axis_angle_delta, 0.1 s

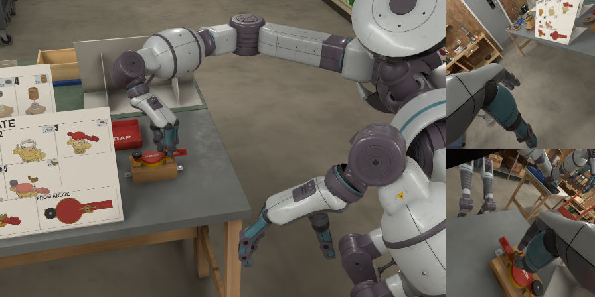R 758 -105 85, -2 4 -100, -69 72 5, 6, tips 21 39 153, 23 77 155, 8 54 93. L 481 497 264, 0 0 -100, -100 0 0, 119, tips 21 14 152, 30 -130 154, 6 -130 154. Base. Camera 607 1170 925, -1 -83 -55, -100 1 0

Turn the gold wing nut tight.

right position: 0.0 -0.4 0.0; rotation: -0.02 0.02 -1.00 25.0; gripper: 0.2; thumb: 0.0 0.1 0.0; index: 0.0 -0.2 0.0; middle: 0.0 0.0 0.1
left position: -0.1 -0.2 0.1; rotation: -0.44 -0.89 -0.11 0.2
base: 0.0 0.0 0.0
